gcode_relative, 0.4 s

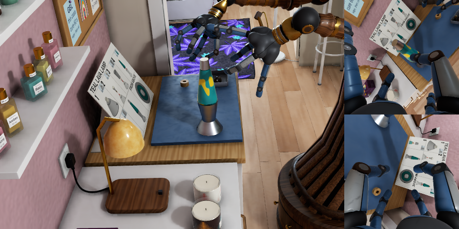R 642 -168 204, 65 41 -64, 74 -53 42, 94, tips 0 -57 178, 57 0 179, 0 57 179, -57 0 178. L 557 184 306, 73 -37 -57, -46 -89 0, 70, tips 0 45 179, 146 0 158, 0 -45 179, -143 0 161. Base. Camera 887 1554 993, -7 -85 -53, -98 14 -10

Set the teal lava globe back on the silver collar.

T1 G91 G1 X-0.1 Y0.4 Z0.1
T2 G91 G1 X-24.8 Y43.7 Z9.6 A0.0 B0.0 C0.0 S69.9
